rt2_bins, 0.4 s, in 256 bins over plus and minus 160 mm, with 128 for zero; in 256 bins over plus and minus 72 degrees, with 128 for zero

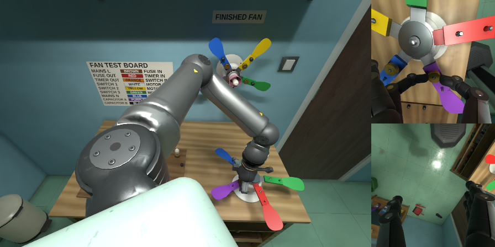R 522 -271 453, 0 0 -100, 0 100 0, 126, tips 0 -75 145, 23 74 147, 0 74 147, -23 74 147. L 461 289 114, 5 6 -100, -56 -83 -8, 19, tips 0 21 128, 23 -103 128, 0 -16 130, -23 -103 128. Base. Head 64 42. Camera 92 75 783, 32 66 -67, 90 -44 0

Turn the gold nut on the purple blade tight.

0 128 128 128 128 128 128 0 128 128 128 128 128 128 128 128 128 128 128 128 127 129 130 128 128 183 184 128 136 129 128 129 128 128 120 128 128 128 129 128 128 128 128 128
